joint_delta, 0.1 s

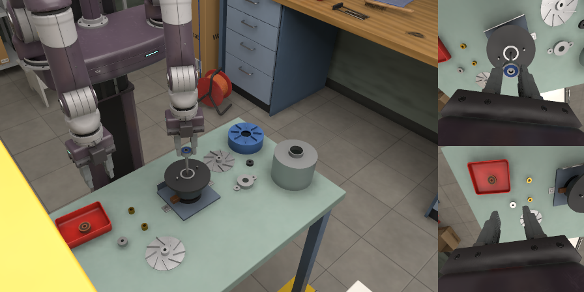R joints 7 29 28 115 0 8 -8, 359 -227 212, 0 0 -100, 0 100 0, 44. L joints -28 33 38 89 0 20 -2, 390 10 190, 0 0 -100, 49 87 0, 31. Torso joints 879. Base. Camera 1041 -425 886, -57 49 -66, 64 77 2

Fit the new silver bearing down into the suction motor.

R500500499499500502500500 L500511502494499493771490 B500500500
